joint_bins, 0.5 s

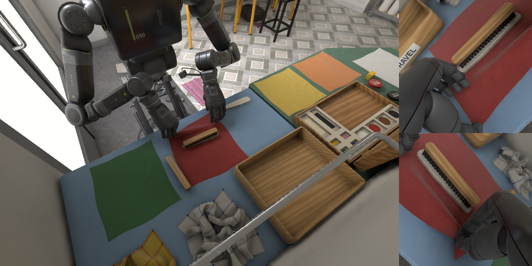R joints 23 28 -43 131 14 -93 39, 377 -91 35, 0 0 -100, 97 26 0, 0, tips 14 40 124, 18 48 125, 4 48 126, -12 47 122, -28 49 110. L joints 22 28 -43 130 13 -92 39, 378 92 28, 0 0 -100, -97 25 0, 56, tips 15 -11 124, 21 -82 125, 4 -82 125, -13 -82 122, -28 -84 110. Torso joints 266. Base. Camera 824 -219 663, -50 28 -82, 52 85 -2

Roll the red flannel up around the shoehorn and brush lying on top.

128 128 128 128 128 128 128 1 128 128 128 128 128 128 128 128 128 128 128 128 128 128 128 128 127 127 124 128 131 127 148 128 128 128 128 128 128 128 128 128 128 128 128 128 128 128 128 128 128 128
